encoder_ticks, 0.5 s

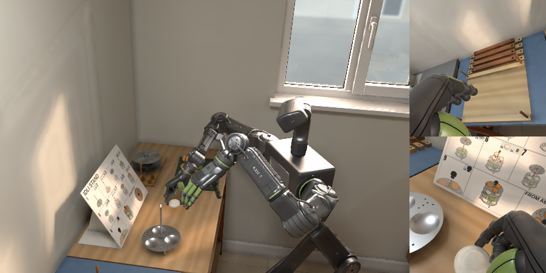R joints 94 72 -108 122 49 -45 92, 477 -244 91, 10 41 -90, 96 -27 -1, 30, tips 15 15 124, 15 77 125, 7 44 67, -10 41 60, -21 40 54. L joints 115 41 -69 90 81 -103 47, 503 202 422, 0 0 -100, -100 0 0, 96, tips 15 12 123, 21 -106 124, 4 -106 125, -13 -107 122, -28 -104 102. Torso joints 392. Base. Camera 869 1217 1194, -30 -84 -45, -94 33 3
3117,2873,815,3439,2600,1534,3097,30,15,15,124,15,77,125,7,44,67,-10,41,60,-21,40,54,3353,2513,1265,3077,2965,875,2581,96,15,12,123,21,-106,124,4,-106,125,-13,-107,122,-28,-104,102,392,0,0,2048

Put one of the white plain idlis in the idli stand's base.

3088,2588,838,3263,2561,1463,3264,15,15,21,124,16,71,125,6,44,67,-11,42,59,-21,40,54,3355,2514,1266,3078,2967,873,2582,96,15,12,123,21,-106,124,4,-106,125,-13,-107,122,-28,-104,102,391,0,0,2048
